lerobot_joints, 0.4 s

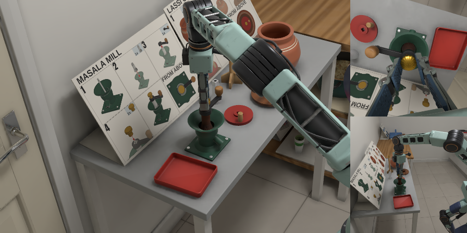R joints -21 48 -48 68 34 78 112, 630 -49 180, 0 0 -100, -70 72 0, 30. Torso joints 328. Camera -358 805 1202, 62 -46 -64, -65 -75 -9
{"j1.pos": -20.7, "j2.pos": 48.0, "j3.pos": -48.0, "j4.pos": 68.1, "j5.pos": 34.5, "j6.pos": 77.6, "j7.pos": 111.7, "grip.pos": 22, "t1.pos": 327.9}

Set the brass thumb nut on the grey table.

{"j1.pos": -17.6, "j2.pos": 45.4, "j3.pos": -40.7, "j4.pos": 68.4, "j5.pos": 28.6, "j6.pos": 75.8, "j7.pos": 77.2, "grip.pos": 15, "t1.pos": 327.2}
